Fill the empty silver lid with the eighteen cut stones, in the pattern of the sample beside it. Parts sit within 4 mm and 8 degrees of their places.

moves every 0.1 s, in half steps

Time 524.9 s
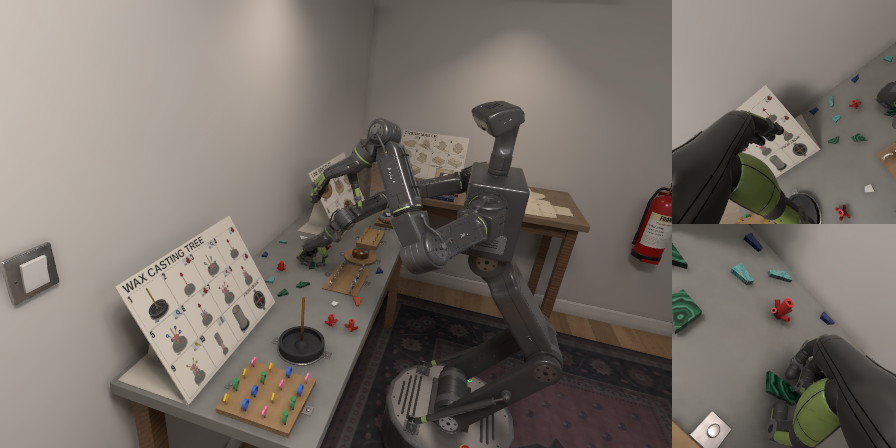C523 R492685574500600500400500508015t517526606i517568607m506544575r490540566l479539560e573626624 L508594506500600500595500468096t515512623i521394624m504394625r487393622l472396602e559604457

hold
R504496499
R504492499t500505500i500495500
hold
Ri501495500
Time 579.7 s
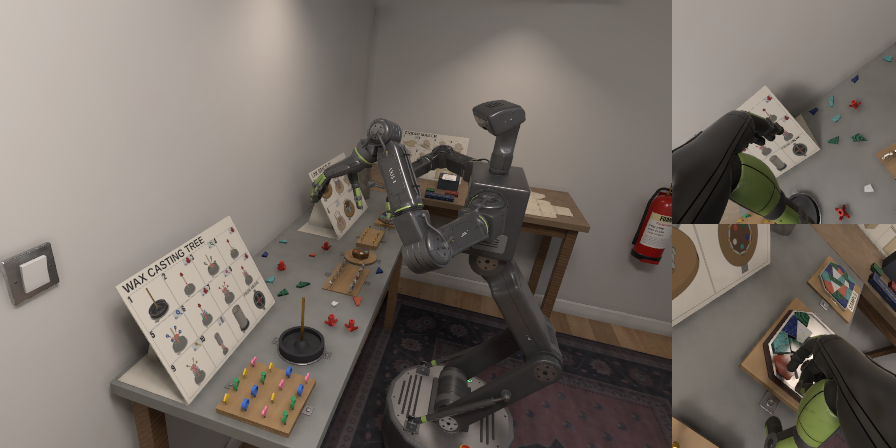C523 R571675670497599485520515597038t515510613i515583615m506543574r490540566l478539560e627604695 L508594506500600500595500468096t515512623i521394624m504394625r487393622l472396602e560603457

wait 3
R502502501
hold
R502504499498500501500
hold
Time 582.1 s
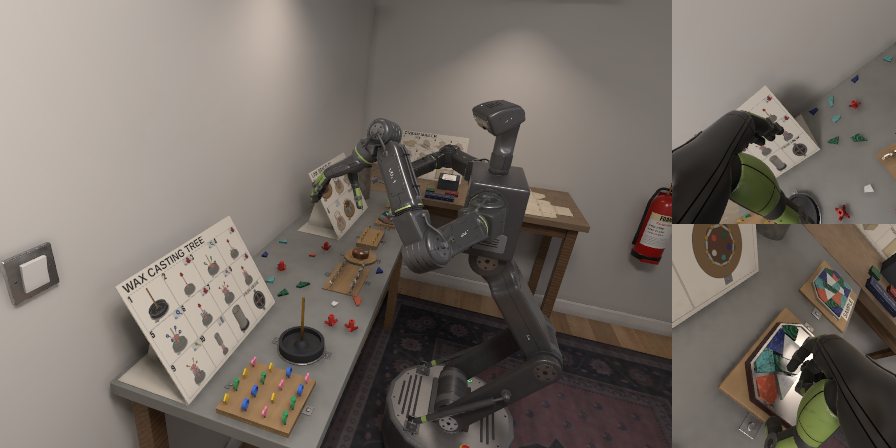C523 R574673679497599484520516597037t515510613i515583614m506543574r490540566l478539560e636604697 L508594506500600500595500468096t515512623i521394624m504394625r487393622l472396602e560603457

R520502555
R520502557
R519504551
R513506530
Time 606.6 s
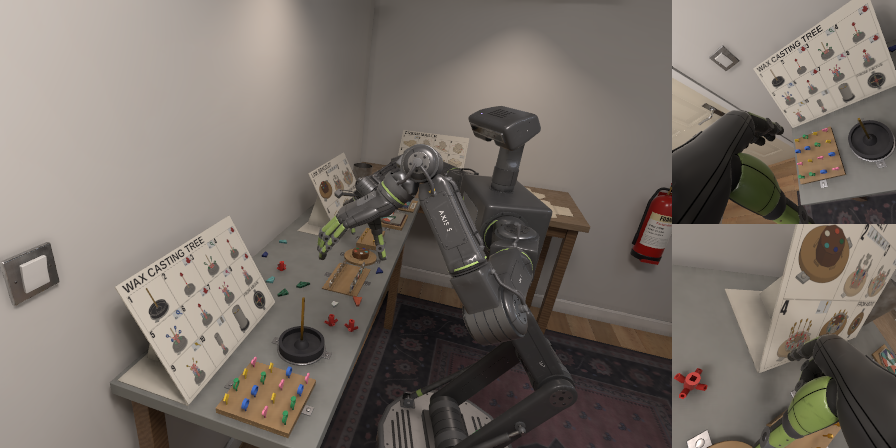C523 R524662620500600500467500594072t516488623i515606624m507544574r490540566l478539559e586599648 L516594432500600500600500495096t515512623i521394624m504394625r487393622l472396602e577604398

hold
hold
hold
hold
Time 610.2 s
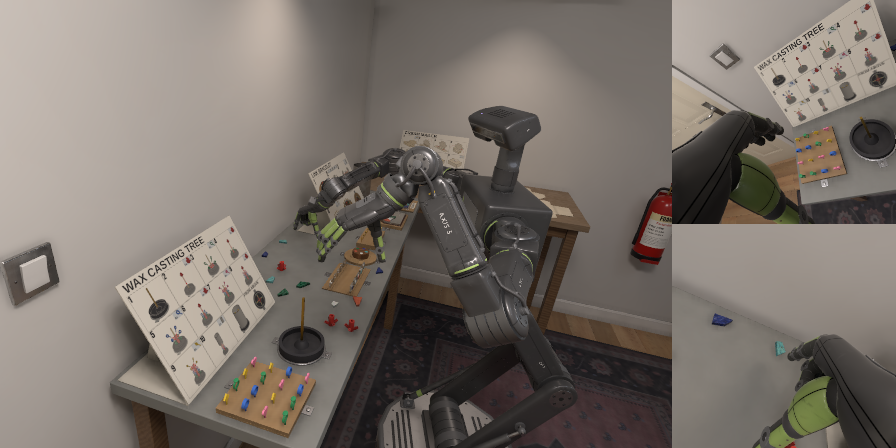C523 R482662597501600501417500555072t516488623i515606624m507544574r490540566l478539559e563598631 L515594431500600500600500495096t515512623i521394624m504394625r487393622l472396602e577603397

R398510448499456502500
R405522451499456502500
R427542463501460502500
R450556477501466502500
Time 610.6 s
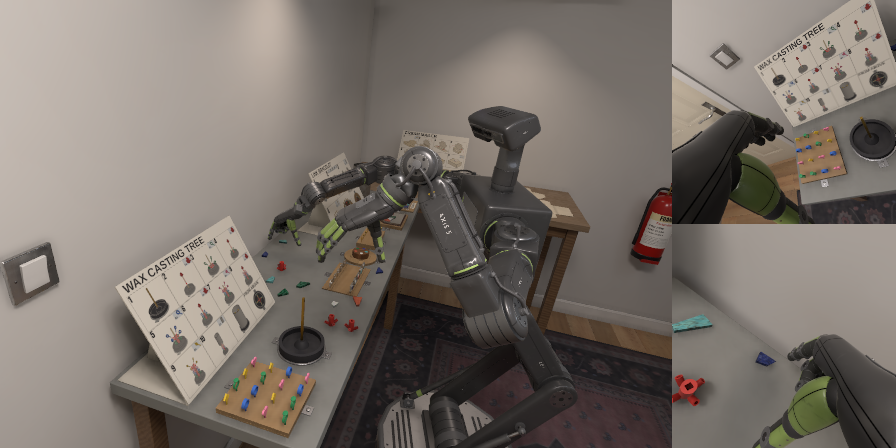C523 R463668587501600501404501527072t516488623i515606624m507544574r490540566l478539559e553603619 L515594431500600500600500495096t515512623i521394624m504394625r487393622l472396602e577603397

R474554491499476502500
R491542498499486502500
R501524502
hold
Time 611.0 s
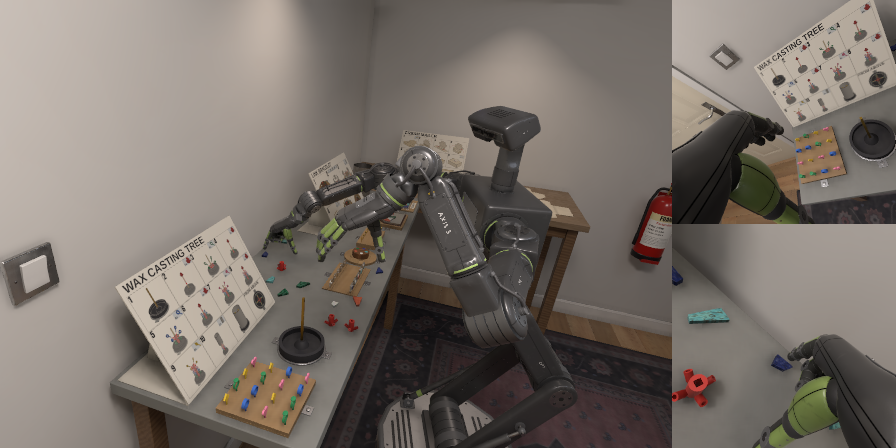C523 R461675586500600500402500518072t516488623i515606624m507544574r490540566l478539559e551609616 L515594431500600500600500495096t515512623i521394624m504394625r487393622l472396602e577603398

hold
hold
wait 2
R499502504
hold
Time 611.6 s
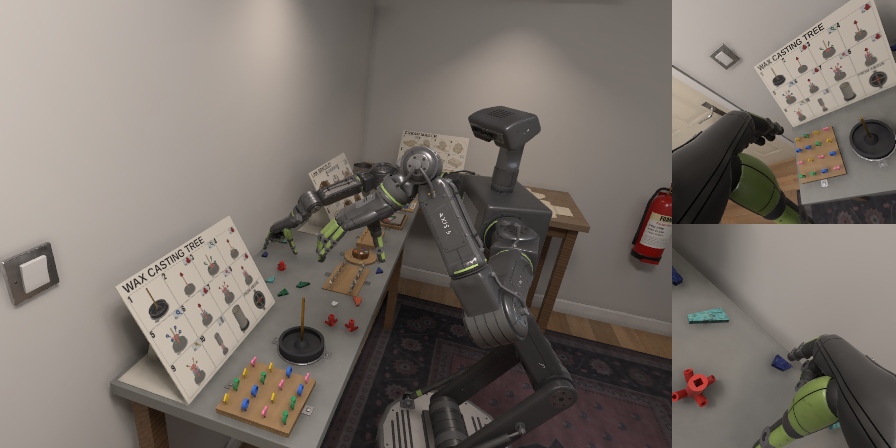C523 R461675586500600500402500518072t516488623i515606624m507544574r490540566l478539559e552609616 L515594431500600500600500495096t515512623i521394624m504394625r487393622l472396602e577603397

hold
hold
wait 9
R499506502
R499510502
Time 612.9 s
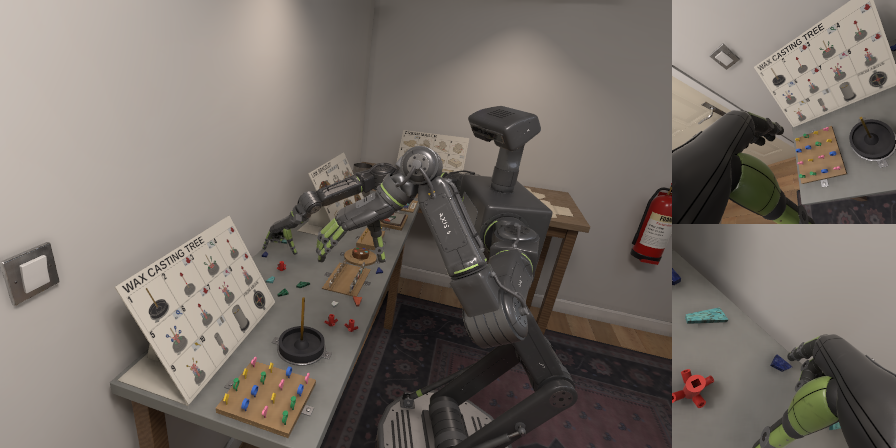C523 R461676586500600500402500518072t516488623i515606624m507544574r490540566l478539559e551609616 L515594431500600500600500495096t515512623i521394624m504394625r487393622l472396602e577603397

R498514501
R498514501
R500514500
R501512502
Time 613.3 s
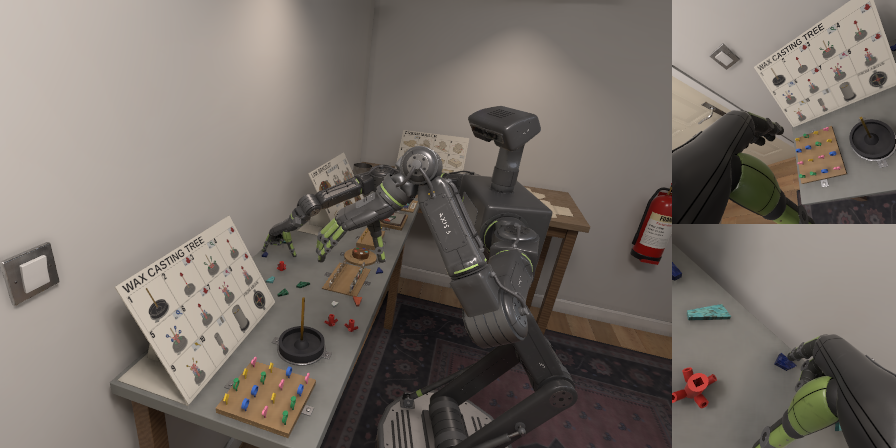C523 R460679586500600500402500518072t516488623i515606624m507544574r490540566l478539559e551610615 L515594431500600500600500495096t515512623i521394624m504394625r487393622l472396602e577603397

R501512502
R501512502
R501512502
R501512502
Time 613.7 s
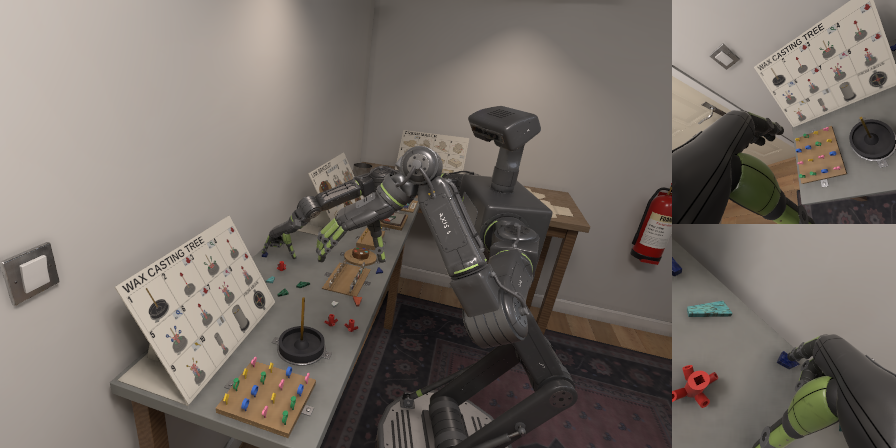C523 R460680586500600500402499518072t516488623i515606624m507544574r490540566l478539559e551612614 L515594431500600500600500495096t515512623i521394624m504394625r487393622l472396602e577603397

R501502502
hold
hold
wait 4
Ri500499500
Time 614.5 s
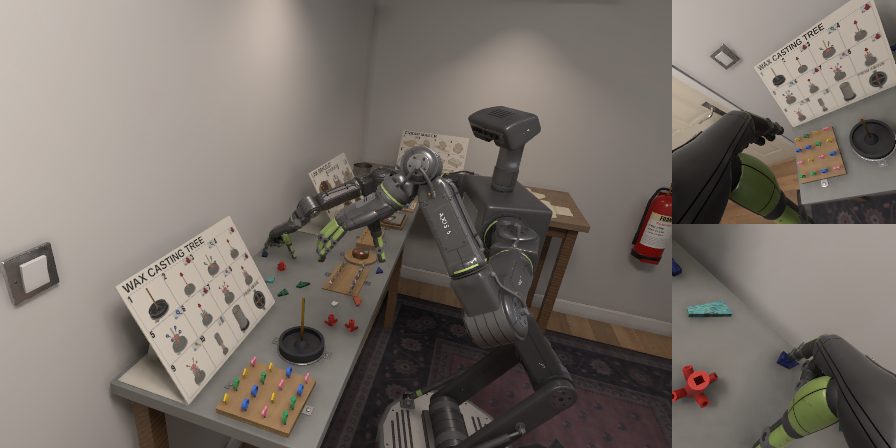C523 R460680586500600500402500518072t516488623i515606624m507544574r490540566l478539559e551612614 L515594431500600500600500495096t515512623i521394624m504394625r487393622l472396602e577603397

R501506502
R502508501
R506508500
R511508501499500498500
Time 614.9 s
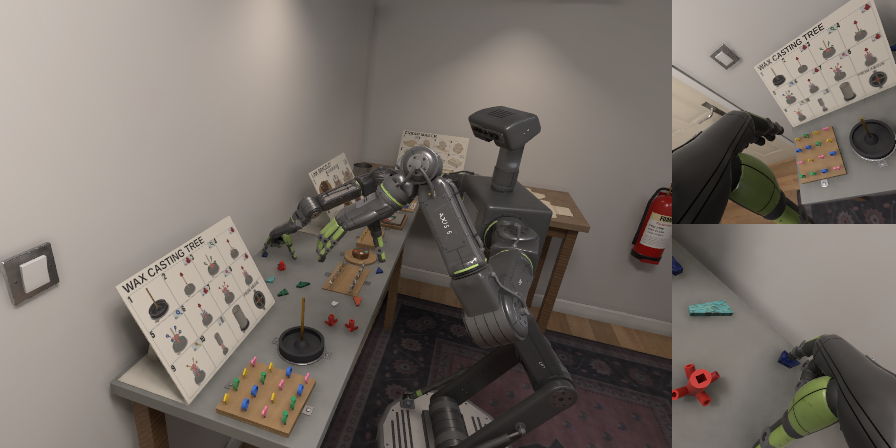C523 R461681586499600500402499518073t516488623i515608623m507544574r490540566l478539559e551612615 L515594431500600500600500495096t515512623i521394624m504394625r487393622l472396602e577603398

R516506499i501497501
R520506498i501495502
R522508498i501493502
R522508498i501491503
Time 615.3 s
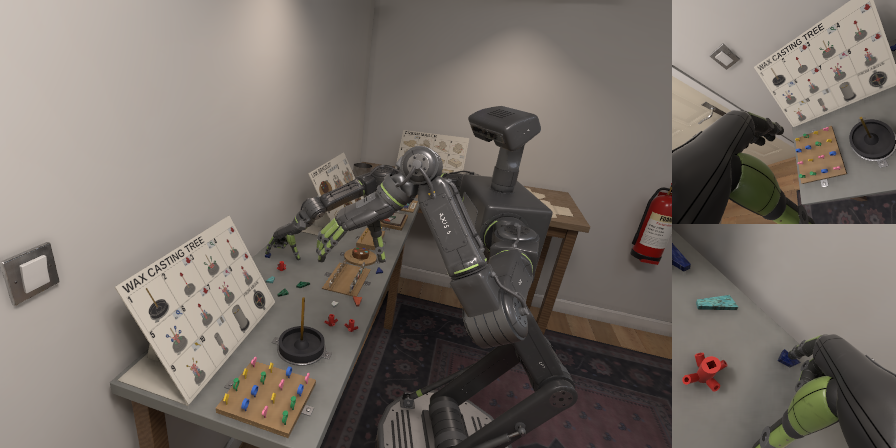C523 R465681585499600500402499518072t515488623i516607623m507544574r490540566l478539559e553611617 L515594431500600500600500495096t515512623i521394624m504394625r487393622l472396602e577603398

R522508498i501490503
R523508500i500489503
R525510499i500489503
R524510497i500488503
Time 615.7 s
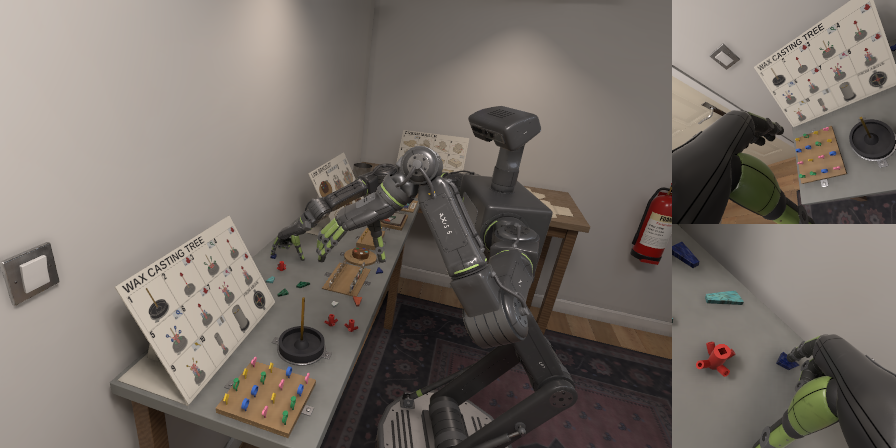C523 R469680584499600500402499518070t515488623i515603624m507544574r490540566l478539559e555611621 L515594431500600500600500495096t515512623i521394624m504394625r487393622l472396602e577603397

R524510497i501488503
R522512498
R515512500i500490502
R509512502
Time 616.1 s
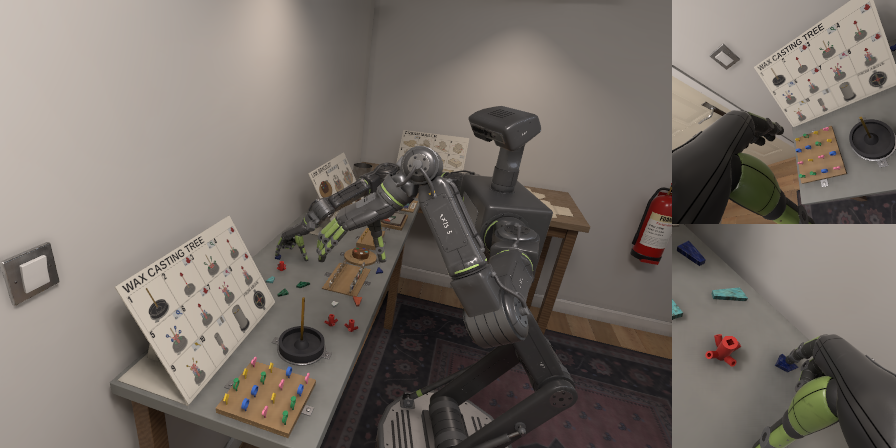C523 R472680583498600500402498518069t516488623i515600625m507544574r490540566l478539559e556611623 L515594431500600500600500495096t515512623i521394624m504394625r487393622l472396602e577603397

hold
hold
hold
hold
hold
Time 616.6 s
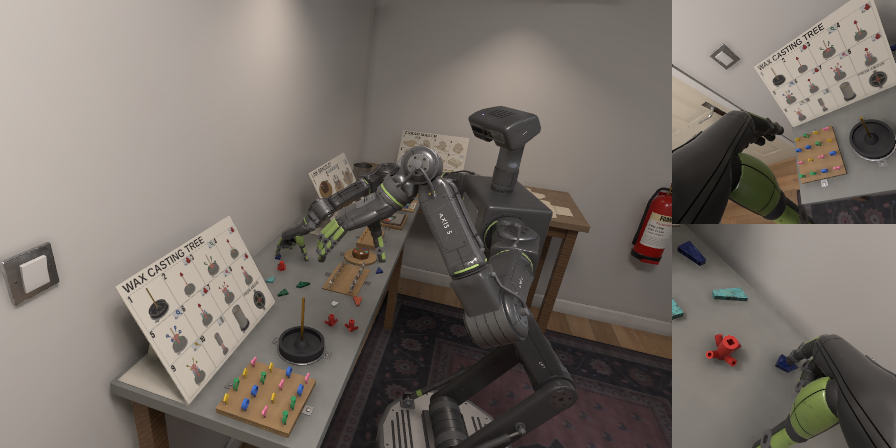C523 R472680583498600500402499518068t516488623i515599625m507544574r490540566l478539559e556610623 L515594431500600500600500495096t515512623i521394624m504394625r487393622l472396602e577603397

Ri501492502
hold
hold
hold
hold
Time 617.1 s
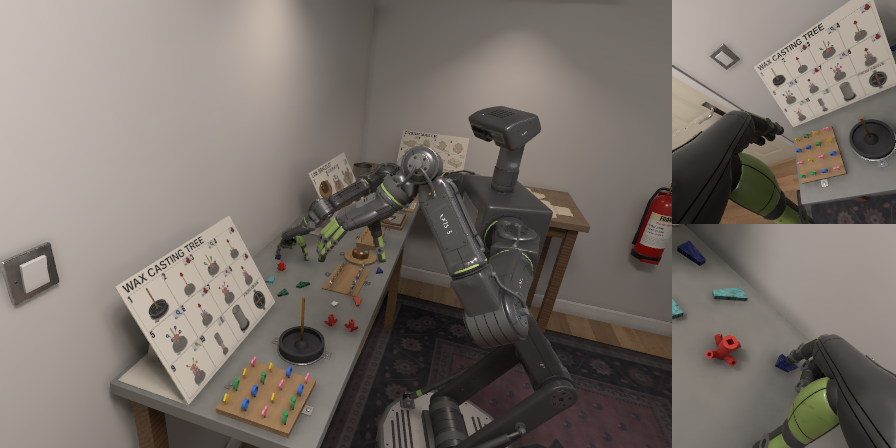C523 R472680583498600500402498518068t515488623i516600625m507544574r490540566l478539559e556610623 L515594431500600500600500495096t515512623i521394624m504394625r487393622l472396602e577603397

R499492502t500516501i500485499
R493484506t500518499i500487496
R470486511t499515495i499491491
R448494515499498498500t500512488i500491483
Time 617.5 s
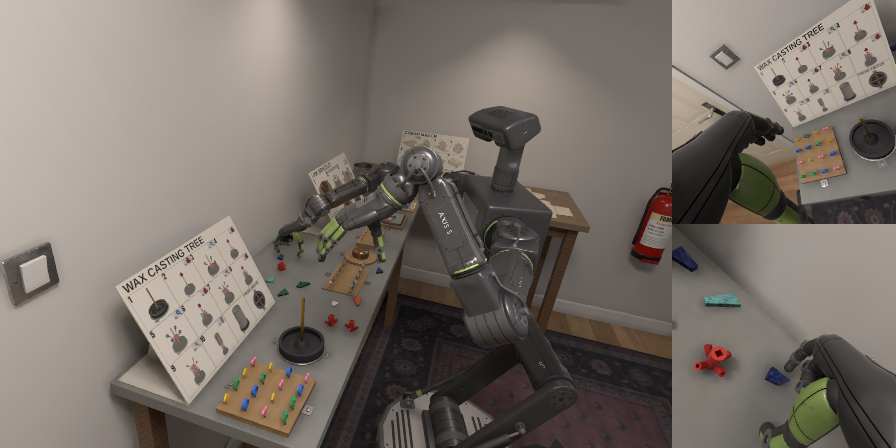C523 R467677585500600500402500518041t515507620i515583619m507544574r490540566l478539559e555610621 L515594431500600500600500495096t515512623i521394624m504394625r487393622l472396602e577603398

R449502512t501510485i501491486
R463504509t501512488i501491492
R481504507t501512494i501491499
Rt501510498i501495500
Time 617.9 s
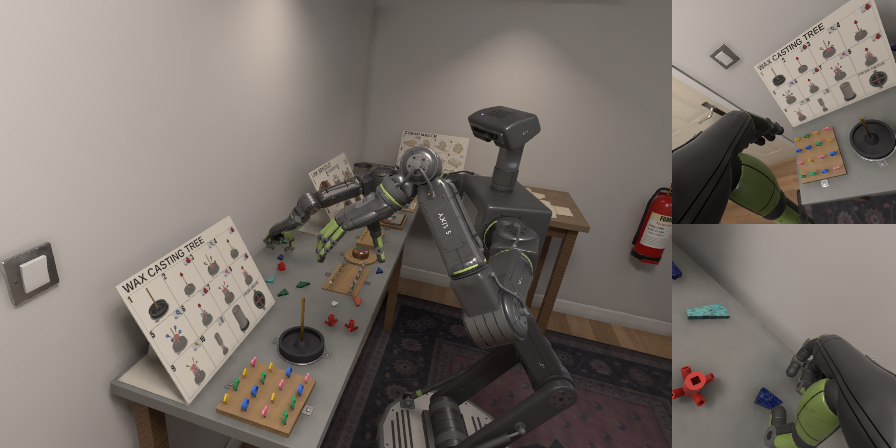C523 R460678586501600500402501517020t517522607i517570608m507544574r490540566l478539559e552611615 L515594431500600500600500495096t515512623i521394624m504394625r487393622l472396602e577603398

R501502502t500503500i500496500
Ri500498500
Rt500499500
Rt500503500
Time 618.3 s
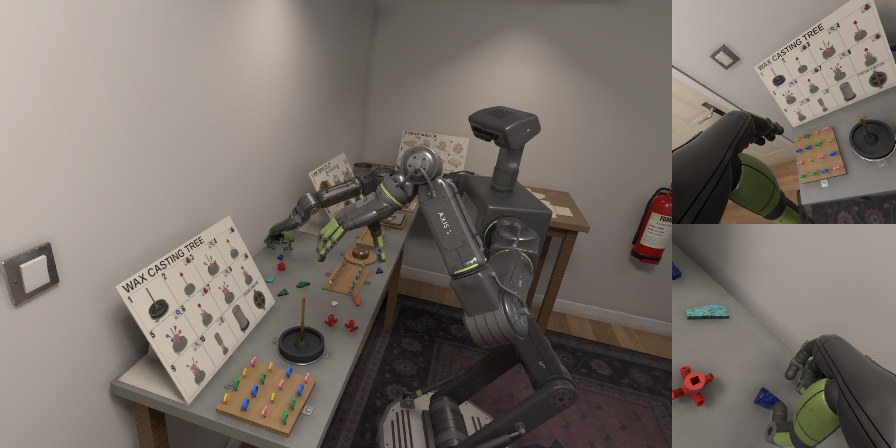C523 R460678586501600500402501517017t517524607i517568608m507544574r490540566l478539559e551611615 L515594431500600500600500495096t515512623i521394624m504394625r487393622l472396602e577603398

Rt500501499i500497499
Ri500499500
Rt500501500
Ri500501500
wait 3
R502506501
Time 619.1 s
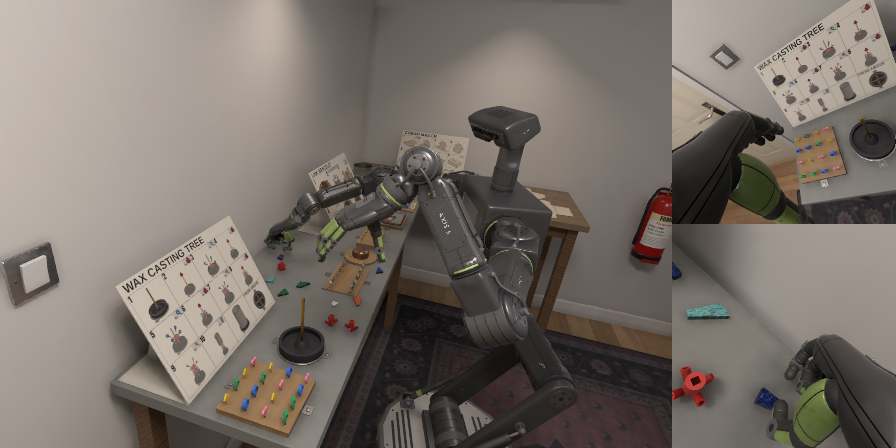C523 R460678586501600500402501517014t517526607i517567608m507544574r490540566l478539559e551611615 L515594431500600500600500495096t515512623i521394624m504394625r487393622l472396602e577603397

R504512501
R505514503
R505512503
R504512501501502502500
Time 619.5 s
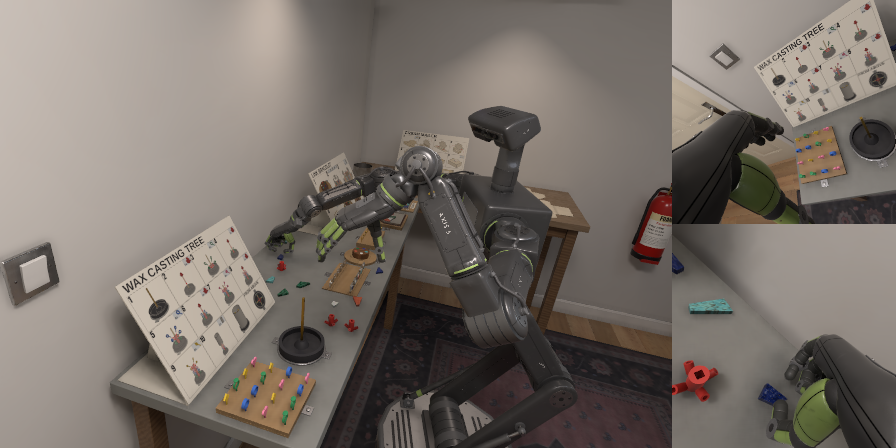C523 R461680586501600500402501517014t517526607i517567608m507544574r490540566l478539559e552612616 L515594431500600500600500495096t515512623i521394624m504394625r487393622l472396602e577603398

R504514501
R505514503
R503512503
R502512501
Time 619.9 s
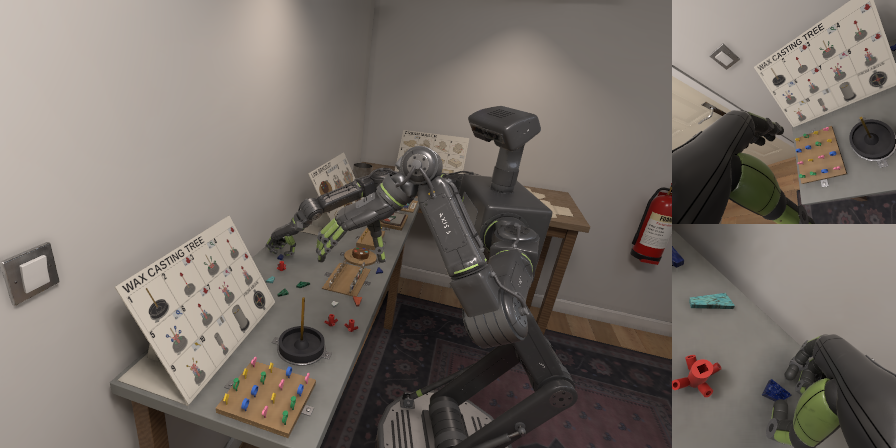C523 R462683586500600500402500518014t517526607i517567608m507544574r490540566l478539559e552614616 L515594431500600500600500495096t515512623i521394624m504394625r487393622l472396602e577603397

R500514500
R500514500e496494495
R501512502
R501510502
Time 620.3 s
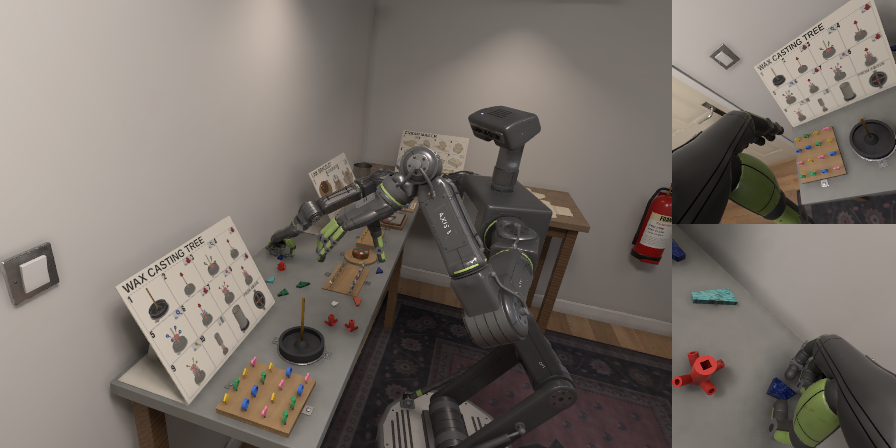C523 R462685586500600500402500518014t517526607i517567608m507544574r490540566l478539559e552614615 L515594431500600500600500495096t515512623i521394624m504394625r487393622l472396602e577603397

R501514502
R501512502
R501502502
Rt501500500
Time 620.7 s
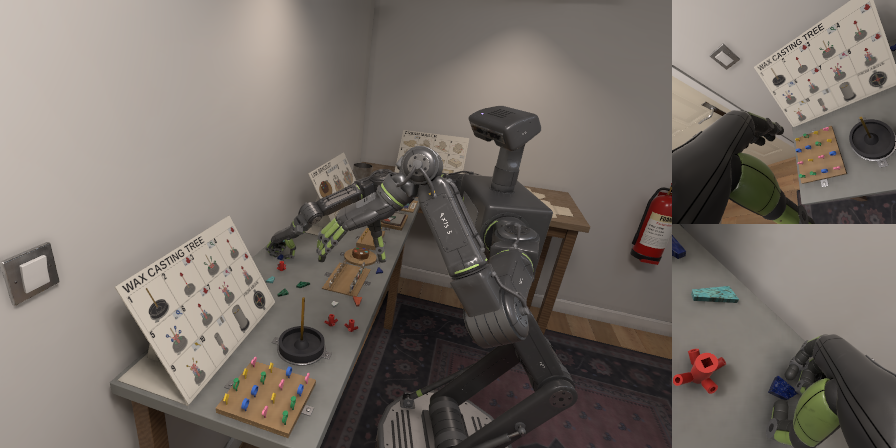C523 R462686586500600500402500518014t517526606i517567607m507544574r490540566l478539559e552615615 L515594431500600500600500495096t515512623i521394624m504394625r487393622l472396602e577603397

hold
hold
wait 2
R501498502498502501500
R502494501t500505500i500495500
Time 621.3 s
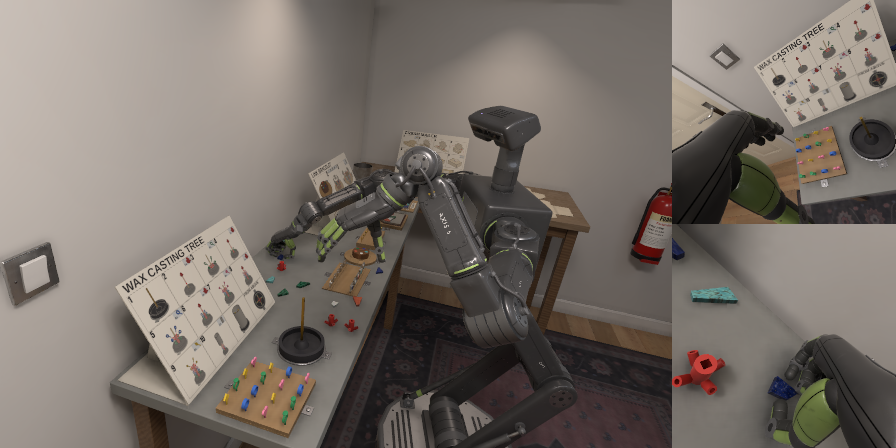C523 R462685586500600500402500519013t518527606i517567608m507544574r490540566l478539559e552615615 L515594431500600500600500495096t515512623i521394624m504394625r487393622l472396602e577603397

hold
R501498502i501495500
Rt500502500i501495500
Ri501495500
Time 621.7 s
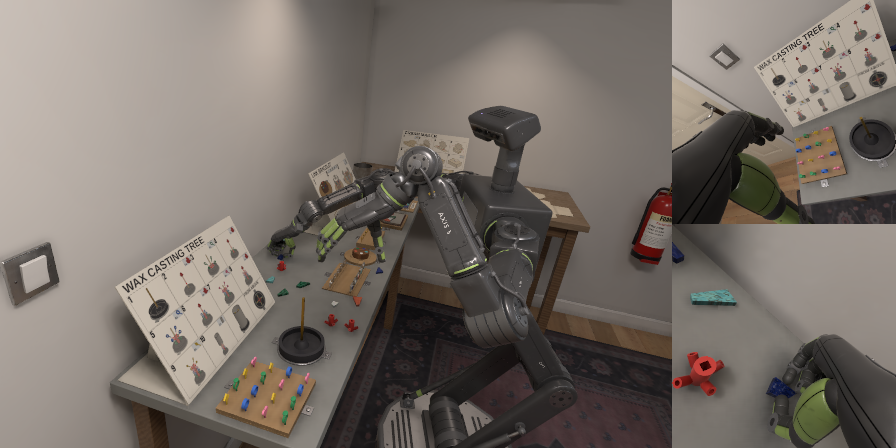C523 R462684586500600499402500519005t518532606i518560608m507544574r490540566l478539559e552614615 L515594431500600500600500495096t515512623i521394624m504394625r487393622l472396602e577603397

Rt500502500i500495500
Rt500500499i500499499
Rt500502498i500498498m500500497r500500497l501500498
hold
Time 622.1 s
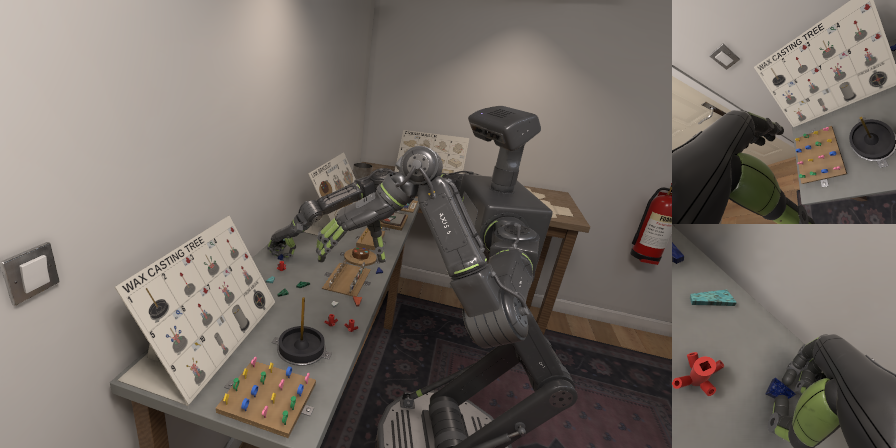C523 R462684586500600500402500519005t518531606i518560608m507544572r490540564l479539558e552614615 L515594431500600500600500495096t515512623i521394624m504394625r487393622l472396602e577603397

Rt500504499i500496499m500500497r500500497l501500497
Ri501496499m500500497r500500497
Rt500503499m500500497l500500498
Rm500500497r500501498l500500498
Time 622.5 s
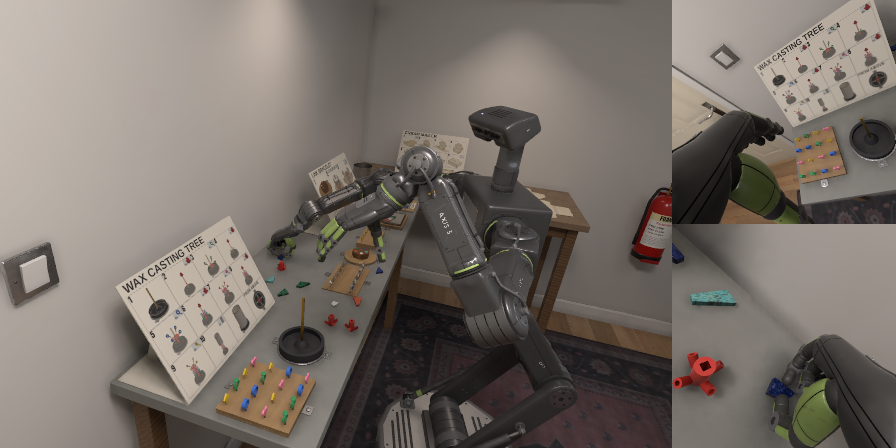C523 R462684586500600500402500519005t518532607i518560608m507544568r490540561l479539555e552614615 L515594431500600500600500495096t515512623i521394624m504394625r487393622l472396602e577603397

R501502502t500504498i500495498r500501498l500501498
R501486502500498500500t500507496i501492496m500501498
R503466503500492500500t501508496i502491496m500501498r500501498l500501498
R516440506500478500500m500500497r500501498
